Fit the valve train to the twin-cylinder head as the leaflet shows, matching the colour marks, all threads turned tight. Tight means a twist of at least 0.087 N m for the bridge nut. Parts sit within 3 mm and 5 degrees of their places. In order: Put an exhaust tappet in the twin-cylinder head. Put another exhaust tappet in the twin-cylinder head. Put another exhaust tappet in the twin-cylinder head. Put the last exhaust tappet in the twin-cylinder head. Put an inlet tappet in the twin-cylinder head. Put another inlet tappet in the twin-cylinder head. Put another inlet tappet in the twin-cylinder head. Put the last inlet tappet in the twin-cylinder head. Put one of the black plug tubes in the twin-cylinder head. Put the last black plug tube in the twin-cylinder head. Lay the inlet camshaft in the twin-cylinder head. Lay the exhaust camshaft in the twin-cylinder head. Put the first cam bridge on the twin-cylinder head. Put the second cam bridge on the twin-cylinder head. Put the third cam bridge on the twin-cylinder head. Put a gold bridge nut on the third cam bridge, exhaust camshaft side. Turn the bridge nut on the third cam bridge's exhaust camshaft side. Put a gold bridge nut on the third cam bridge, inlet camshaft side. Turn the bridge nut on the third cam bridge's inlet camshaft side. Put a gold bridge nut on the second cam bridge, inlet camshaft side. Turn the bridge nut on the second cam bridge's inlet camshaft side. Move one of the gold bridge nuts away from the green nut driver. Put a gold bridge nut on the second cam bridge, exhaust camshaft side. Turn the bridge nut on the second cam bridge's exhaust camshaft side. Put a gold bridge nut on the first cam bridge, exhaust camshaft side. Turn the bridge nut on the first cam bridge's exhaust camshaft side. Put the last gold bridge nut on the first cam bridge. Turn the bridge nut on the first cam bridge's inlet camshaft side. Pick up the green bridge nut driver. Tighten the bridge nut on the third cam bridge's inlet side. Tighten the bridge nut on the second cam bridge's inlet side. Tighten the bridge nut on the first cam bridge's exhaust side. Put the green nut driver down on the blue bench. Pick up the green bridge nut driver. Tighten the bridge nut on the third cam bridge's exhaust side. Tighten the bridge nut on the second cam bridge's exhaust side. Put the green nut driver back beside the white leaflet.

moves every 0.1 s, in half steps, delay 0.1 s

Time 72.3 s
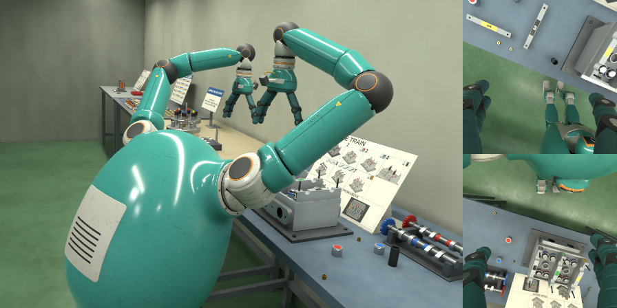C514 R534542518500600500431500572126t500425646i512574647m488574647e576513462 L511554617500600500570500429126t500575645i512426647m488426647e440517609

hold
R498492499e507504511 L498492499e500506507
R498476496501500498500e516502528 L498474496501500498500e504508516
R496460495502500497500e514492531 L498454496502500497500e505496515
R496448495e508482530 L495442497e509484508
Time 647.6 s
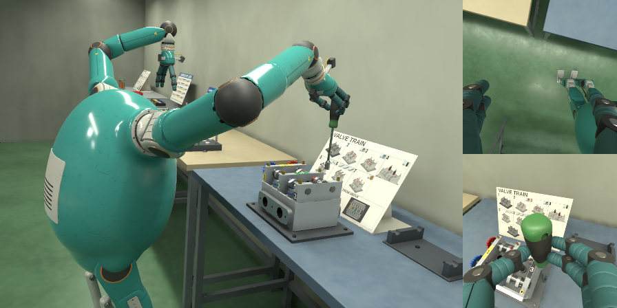C514 R576530530554559560574501433022t500480645i512521646m488517646e501519437 L430535682500600500557500418126t500575645i512426647m488426647e365506660

R501512408500480500500
R500518410499480502500
R499522414499480502500
R499528414499480502500
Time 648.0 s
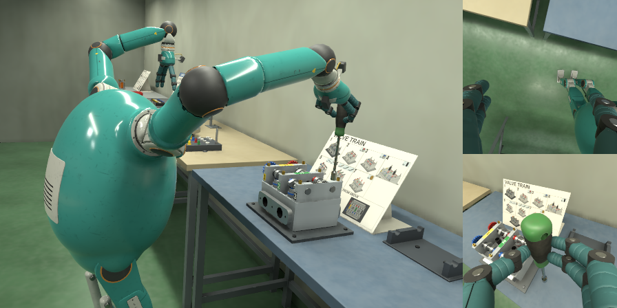C514 R576533510545558568583502444022t500480645i512521646m488517646e487516431 L430535682500600500557500418126t500575645i512426647m488426647e365506660

R498532416499482502500
R500538423497486501500e492522488
R501544430495492502500e495522490
R503552441492496503500
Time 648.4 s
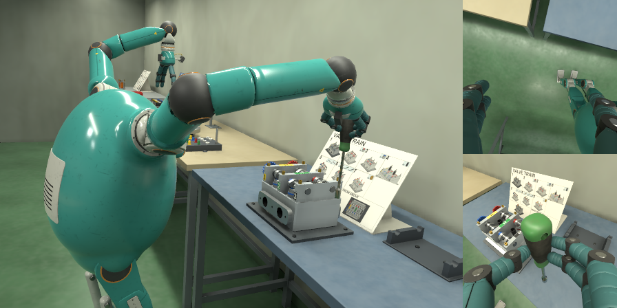C514 R576540491535559573589502455022t500480645i512521646m488517646e484520428 L430535682500600500557500418126t500575645i512426647m488426647e365506660

R504560450490498505500
R507570464486500508500
R509578476482500508500
R512584492480500507500
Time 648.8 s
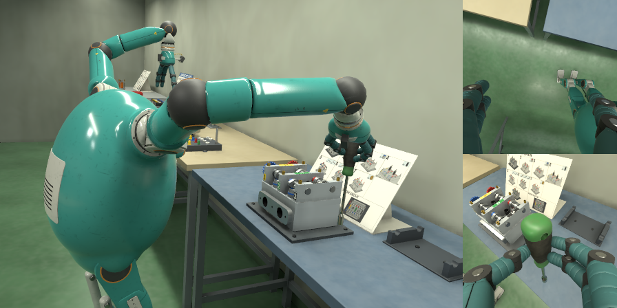C514 R577553480531565569590503457022t500480645i512521646m488517646e484521428 L430535682500600500557500418126t500575645i512426647m488426647e365506660

R515588506479502509500
R516586515479502509500
R515578521479500509500
R513562522484500509500
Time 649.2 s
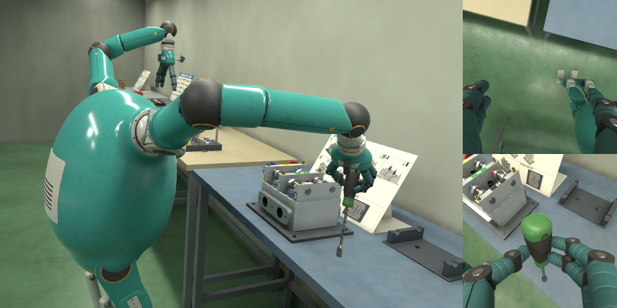C514 R579573480527577558590502456022t500480645i512521646m488517646e490521430 L430535682500600500557500418126t500575645i512426647m488426647e365506660

R511546521484500507500
R515538534477500510500
R522534547469500514500
R527538553464502516500
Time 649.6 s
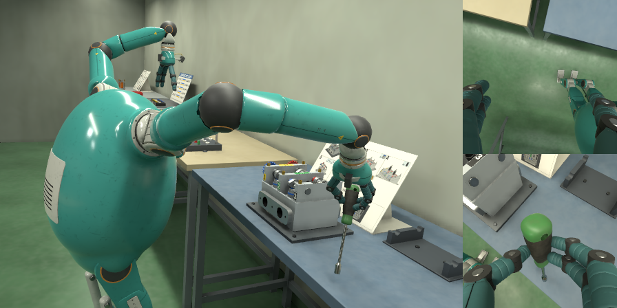C514 R582585486521586546590502456022t500480645i512521646m488517646e499523434 L430535681500600500557500418126t500575645i512426647m488426647e365506660

R525540552462502515500
R524544548464502516500
R521546545464500516500
R519550544464500516500e575536578
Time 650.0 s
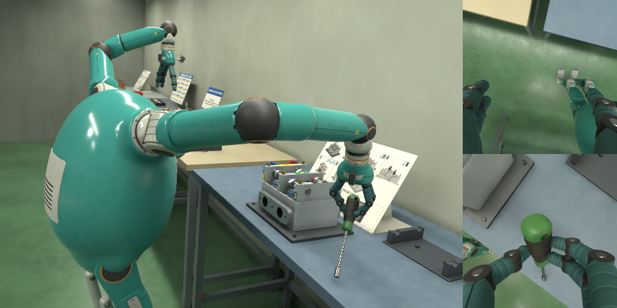C514 R588596498508598517589501455022t500480645i512521646m488517646e522533449 L430535682500600500557500418126t500575645i512426647m488426647e365506660

R519554540464500516500e569532587
R518554537464500516500e562532595
R515556534463500518500
R514554529464500516500
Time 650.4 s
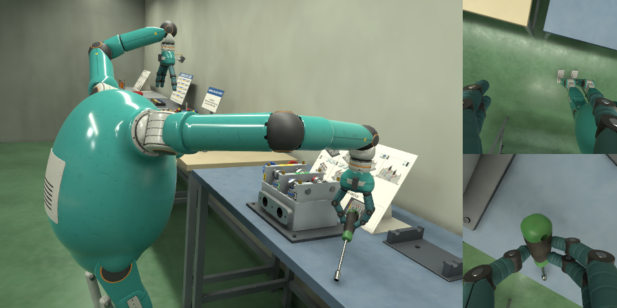C514 R592608506496599490589500455022t500480645i512521646m488517646e535540470 L430535682500600500557500418126t500575645i512426647m488426647e364506660

R511560526464500516500
R508552518467500513500
R506544513472500511500
R503534508479500509500
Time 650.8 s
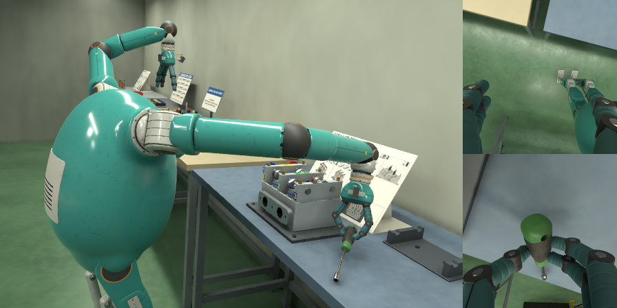C514 R593618509485593468590499455022t500480645i512521646m488517646e541548487 L430535682500600500557500418126t500575645i512426647m488426647e365506660

R502526505487500506500
R501512503492500503500
hold
hold
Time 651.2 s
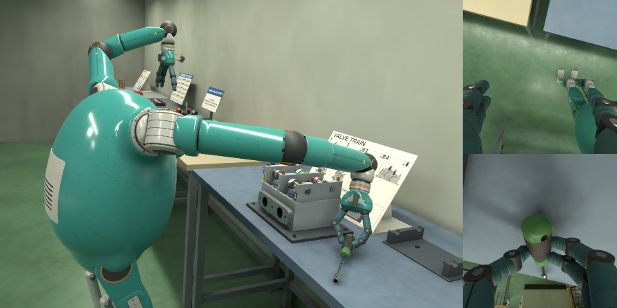C514 R594624510480588457589498455022t500480645i512521646m488517646e542554499 L430535682500600500557500418126t500575645i512426647m488426647e364506660

hold
R500500500
hold
R500504500497500501500
R500506500496500500500
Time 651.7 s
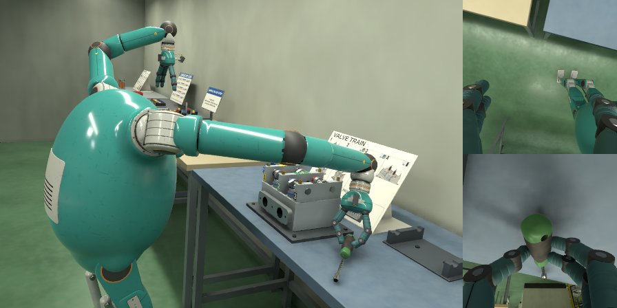C514 R594624511481588457590498455022t500480645i512521646m488517646e542555499 L430535682500600500557500418126t500575645i512426647m488426647e364506660

R499506502496500500500
R499506502497500503500
R500508500497500503500
R500508500496500500500
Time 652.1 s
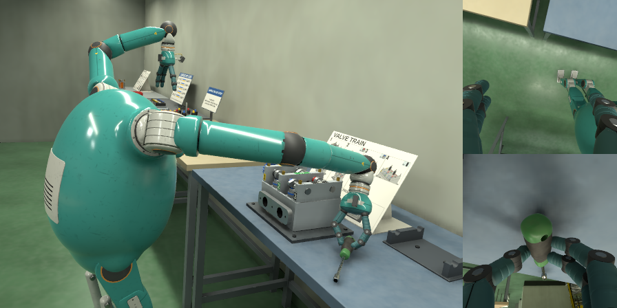C514 R594625511480587455590498456022t500480645i512521646m488517646e542556502 L430535682500600500557500418126t500575645i512426647m488426647e364506660

R500506500
R500506500
R500506500
R500508500499500502500
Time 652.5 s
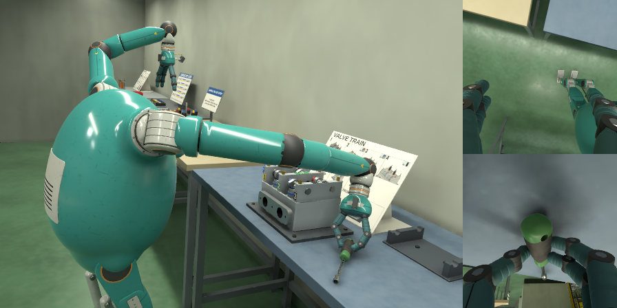C514 R594627511480586453590497456022t500480645i512521646m488517646e541558504 L430535682500600500557500418126t500575645i512426647m488426647e364506660

R500510500
R500500500500500500500
hold
hold
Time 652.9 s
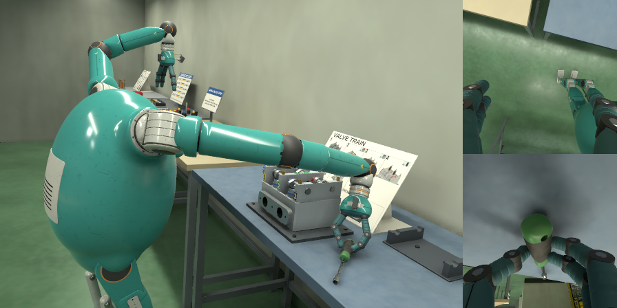C514 R594627511479586453590498456022t500480645i512521646m488517646e541558505 L430535682500600500557500418126t500575645i512426647m488426647e365506660

hold
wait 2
Rt500517493i500484494m500489496
Rt500504499i500496499m500497499
Rt500499500i500501500m500501500
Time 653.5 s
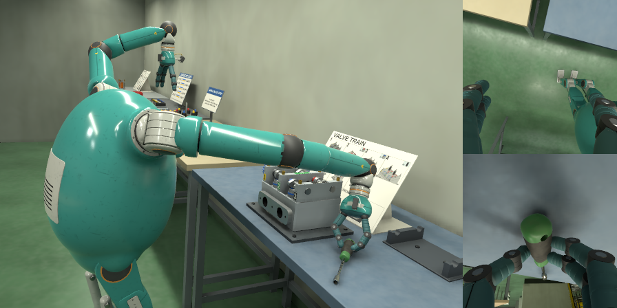C514 R594627511479586454589498455022t500479645i512521646m488517646e541558504 L430535682500600500557500418126t500575645i512426647m488426647e364506660

Rt500498500i500502500m500503500
Rt500497500i500503500m500504500
Rt500495500i500505500m500508500
Rt500490500i500508500m500511500
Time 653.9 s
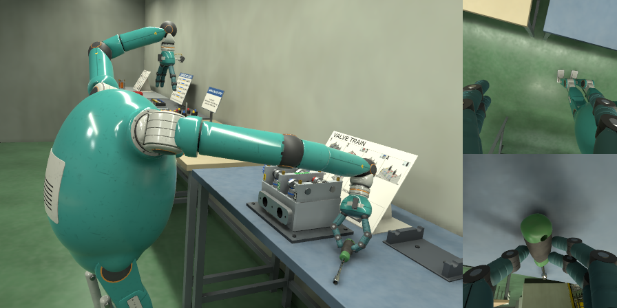C514 R594627511479586454589498455028t500477645i512523646m488519646e541558505 L430535682500600500557500418126t500575645i512426647m488426647e364506660

Rt500491500
R499500502t500495501m500507501
Ri500502501
hold
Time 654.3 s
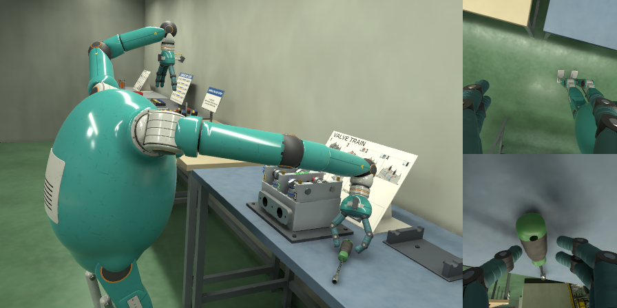C514 R594627511479586453589498455046t500467645i512530646m488529646e541558505 L430535682500600500557500418126t500575645i512426647m488426647e364506660

hold
hold
R498502499510498497500
R496504499520496493500
R496502494525496490500
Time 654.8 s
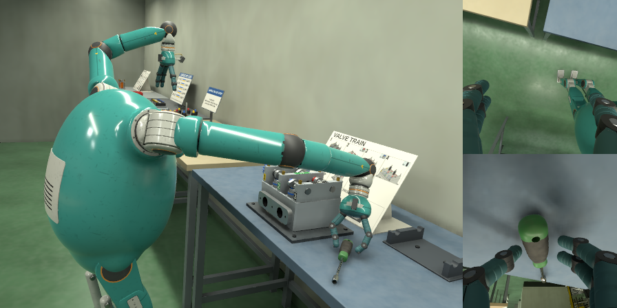C514 R594628511481588457590498456047t500467646i512531647m488531647e541557502 L430535682500600500557500418126t500575645i512426647m488426647e364506660

R493504495525496490500
R494504498523496492500
R496502500520498493500
R496502499515498495500
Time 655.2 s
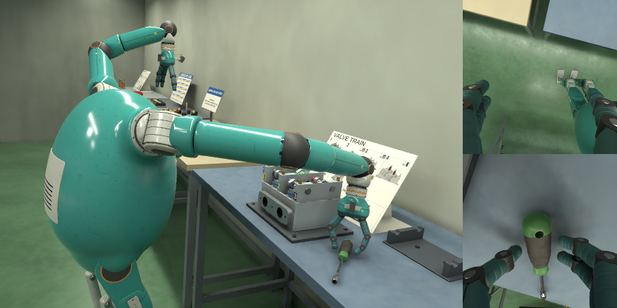C514 R593628511489596473591500459047t500467646i512531647m488531647e540553485 L430535682500600500557500418126t500575645i512426647m488426647e364506660

R498502499510498497500
hold
R500500500
hold
hold
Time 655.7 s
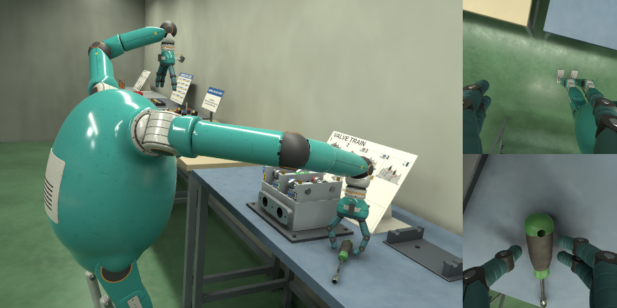C514 R592629511490597479592500460047t500467646i512531647m488531647e539552480 L430535682500600500557500418126t500575645i512426647m488426647e364506660

R501502498503502499500
R499504497t500505500i500495500m500496500
Rt500506500i500494500m500495500
Rt500506500m500495500
Rt500506500i500494500m500495500
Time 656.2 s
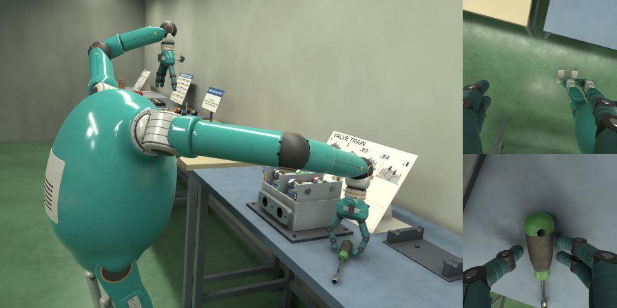C514 R592629510491598480591500459041t500471646i512528647m488528647e539552479 L430535682500600500557500418126t500575645i512426647m488426647e364506660

Rt500506500i500494500m500495500
Rt500506500i500494500m500495500
Ri500494500m500495500
Rt500508497i500495498m500496498
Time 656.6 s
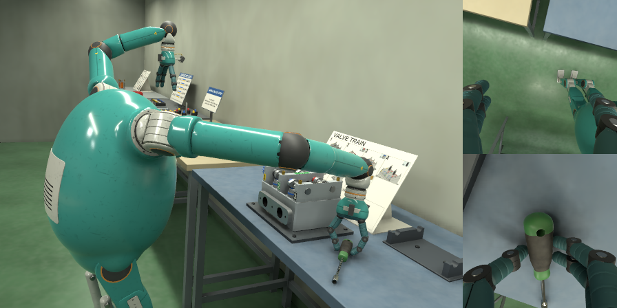C514 R592629510491598480591500459030t500477646i512523647m488523647e539552479 L430535682500600500557500418126t500575645i512426647m488426647e364506660

Rt500519492i500487495m500487496
Rt500529486i500479491m500480492
Rt500530485i500476490m500477491
hold
hold
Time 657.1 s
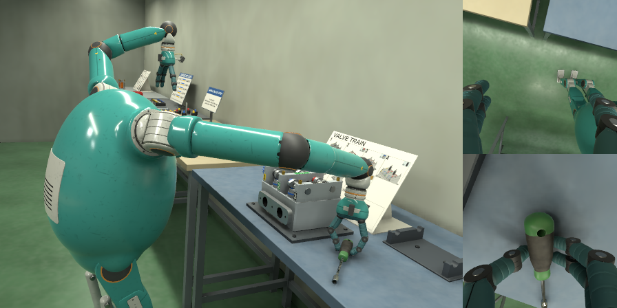C514 R592629510491598480591500459026t500479645i512522646m488522646e539552479 L430535682500600500557500418126t500575645i512426647m488426647e364506660

hold
R500488500
R499476502
R500462504
R499452508
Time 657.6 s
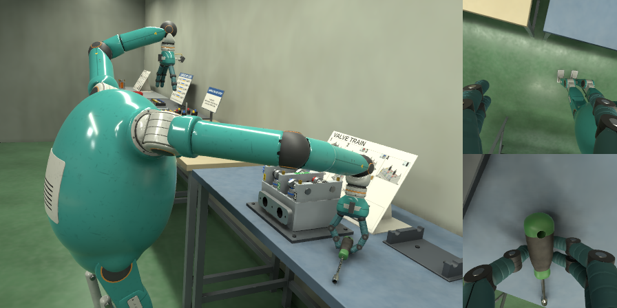C514 R592627511491598480591500459026t500479645i512522646m488522646e539551478 L430535682500600500557500418126t500575645i512426647m488426647e364506660

R499438519506498502500
R498430527515494506500
R498426533525490507500
R499424536531486508500e496470494
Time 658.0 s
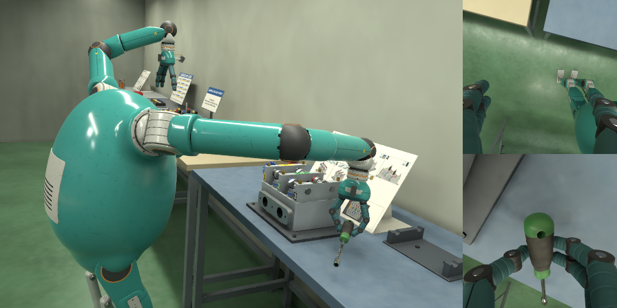C514 R592614515490598486592504461026t500479645i512522646m488522646e539546478 L430535682500600500557500418126t500575645i512426647m488426647e364506660

R501422537538482508500
R499422536540482507500
R499424536544482504500
R500424539544482502500
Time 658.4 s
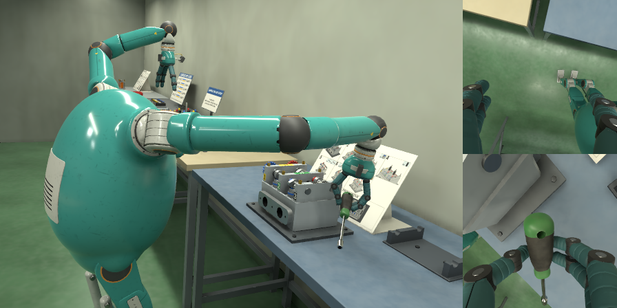C514 R592597523484598511595518476026t500479645i512522646m488522646e538541476 L430535682500600500557500418126t500575645i512426647m488426647e365506660

R498424538544482502500
R498426538545482500500
R500426539546484498500
R500426539545486496500
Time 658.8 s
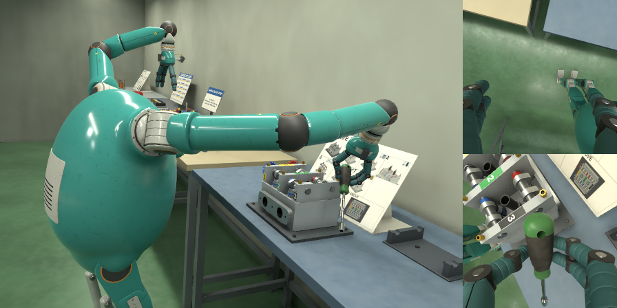C514 R591580533480589541597524497026t500479645i512522646m488522646e537539475 L430535682500600500557500418126t500575645i512426647m488426647e365506660

R499426540545486494500
R498428540545486494500
R497428542546488492500e500498500
R499428542545490489500
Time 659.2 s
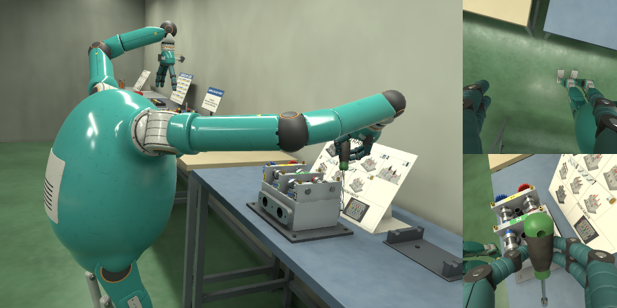C514 R591563542477571567597518515026t500479645i512522646m488522646e537540475 L430535682500600500557500418126t500575645i512426647m488426647e365506660

R499428542542492491500
R498430544537494493500
R499428547529496492500
R500432545522498493500
